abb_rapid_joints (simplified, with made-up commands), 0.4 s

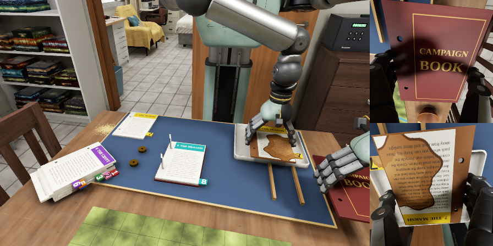R joints 94 -16 -113 87 -68 4 -74, 391 147 64, 2 -2 -100, -4 -100 2, 126, tips 0 -77 144, 23 67 146, 0 67 146, -23 67 146. L joints 103 35 -123 78 -66 17 41, 615 294 119, 0 -4 -100, 4 100 -4, 126, tips 0 79 143, 23 -72 146, 0 -71 146, -23 -71 146. Torso joints 720. Base. Camera 1013 -24 506, -83 -15 -54, -17 99 -1
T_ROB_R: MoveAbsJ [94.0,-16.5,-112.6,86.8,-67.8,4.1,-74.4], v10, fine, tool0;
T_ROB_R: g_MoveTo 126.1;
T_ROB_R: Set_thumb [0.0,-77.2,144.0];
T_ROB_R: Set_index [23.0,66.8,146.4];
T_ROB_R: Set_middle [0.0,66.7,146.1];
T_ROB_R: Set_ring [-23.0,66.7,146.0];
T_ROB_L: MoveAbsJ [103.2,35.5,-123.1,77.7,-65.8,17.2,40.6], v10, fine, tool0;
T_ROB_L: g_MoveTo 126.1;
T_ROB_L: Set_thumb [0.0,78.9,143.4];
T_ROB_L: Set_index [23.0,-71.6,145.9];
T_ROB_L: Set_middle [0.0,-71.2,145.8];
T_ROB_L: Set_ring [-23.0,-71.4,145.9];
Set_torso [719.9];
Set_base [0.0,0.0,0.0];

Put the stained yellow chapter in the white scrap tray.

T_ROB_R: MoveAbsJ [91.5,-17.9,-113.3,92.0,-67.3,-1.6,-68.1], v150, fine, tool0;
T_ROB_R: g_MoveTo 111.3;
T_ROB_R: Set_thumb [0.0,-60.7,149.9];
T_ROB_R: Set_index [23.0,59.2,148.0];
T_ROB_R: Set_middle [0.0,57.0,148.3];
T_ROB_R: Set_ring [-23.0,57.1,148.2];
T_ROB_L: MoveAbsJ [103.2,35.4,-123.1,77.6,-65.8,17.3,40.6], v10, fine, tool0;
T_ROB_L: g_MoveTo 117.4;
T_ROB_L: Set_thumb [0.0,60.6,149.6];
T_ROB_L: Set_index [23.0,-62.1,148.7];
T_ROB_L: Set_middle [0.0,-59.2,149.1];
T_ROB_L: Set_ring [-23.0,-61.9,148.7];
Set_base [0.0,0.1,0.0];
